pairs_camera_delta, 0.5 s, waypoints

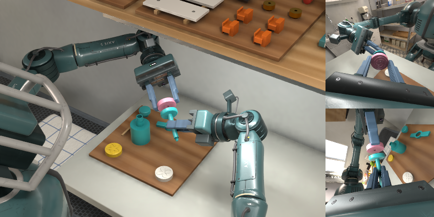R 28 43 1262, -82 1 57, 54 33 78, 11. L 7 -17 1301, 23 83 -51, -91 37 18, 46. Base. Camera 1007, -1 -78 -63

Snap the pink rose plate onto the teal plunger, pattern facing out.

R: position x=-2 y=-8 z=+4 rotation rx=+0.0 ry=+0.1 rz=+0.0 grip=-10 | L: position x=+3 y=+9 z=-7 rotation rx=-0.1 ry=-0.1 rz=-0.1 grip=-10
